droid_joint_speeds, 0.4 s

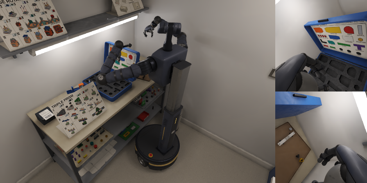R joints 86 56 -55 107 69 -94 9, 554 -296 457, 10 -33 -94, 89 45 -6, 45, tips 15 17 124, 24 77 126, 7 77 125, -10 40 66, -21 39 60. L joints 58 53 -31 133 69 -101 41, 438 202 388, -1 0 -100, -94 34 1, 21, tips 15 -29 125, 24 -65 125, 7 -65 125, -10 -41 66, -21 -39 60. Torso joints 842. Base. Camera -741 1014 1192, 57 -52 -64, -66 -76 2

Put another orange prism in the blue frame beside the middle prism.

[-0.14, 0.09, 0.01, 0.05, -0.02, 0.12, 0.13, 0.53, 0.000, 0.000, 0.000, 0.000, 0.000, 0.000, 0.000, 0.000, 0.000, 0.000, 0.000, 0.000, 0.000, 0.000, 0.000, 0.00, 0.00, 0.00, 0.00, 0.00, 0.00, 0.00, 0.78, 0.000, 0.000, 0.000, 0.000, 0.000, 0.000, 0.000, 0.000, 0.000, 0.000, 0.000, 0.000, 0.000, 0.000, 0.000, 0.000, 0.000, 0.000, 0.002]
